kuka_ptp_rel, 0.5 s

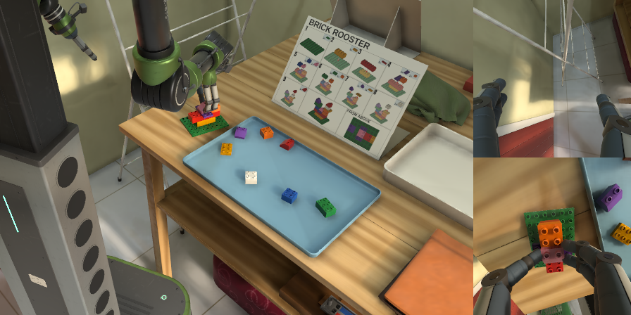R joints -3 -2 84 33 -58 121, 475 -153 72, -2 -1 -100, -65 -76 2, 25, tips 0 -21 144, 12 21 145, -12 22 145. L joints 18 -12 110 29 -91 27, 485 281 194, 66 10 -74, -42 -78 -47, 126, tips 0 75 145, 12 -74 147, -12 -74 147. Torso joints 817. Base. Camera -657 -661 951, 71 25 -66, 36 -93 4

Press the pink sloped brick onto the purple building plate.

R: PTP_REL {A1 -0.05, A2 -0.75, A3 2.51, A4 -0.62, A5 -1.38, A6 1.14}
R: GRIP(10.2)
R: SET_thumb({thumb_x 0.0, thumb_y 1.3, thumb_z -1.8})
R: SET_index({index_x 0.0, index_y 1.4, index_z 0.6})
R: SET_middle({middle_x 0.0, middle_y 1.6, middle_z 0.9})
L: PTP_REL {A1 0.10, A2 -0.22, A3 0.31, A4 0.04, A5 -0.05, A6 -0.08}
